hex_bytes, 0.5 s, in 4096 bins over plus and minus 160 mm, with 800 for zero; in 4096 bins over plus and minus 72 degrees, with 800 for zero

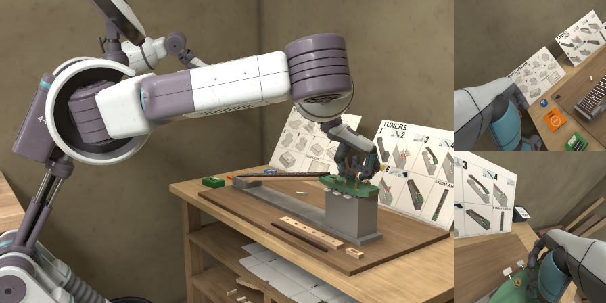R 356 397 1280, 0 100 0, 90 0 -45, 0, tips 21 44 134, 31 70 136, 9 56 78. L -82 216 1882, 1 100 0, -94 0 -35, 42, tips 22 -16 147, 21 -101 148, 9 -55 93. Base. Camera 566, -1 23 97, 100 4 0

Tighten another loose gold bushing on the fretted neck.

8057FD8018007FD82AF2E80F7AF80E7E085C8028007FE838800800800800800800A68800800800800800800800800800800800800
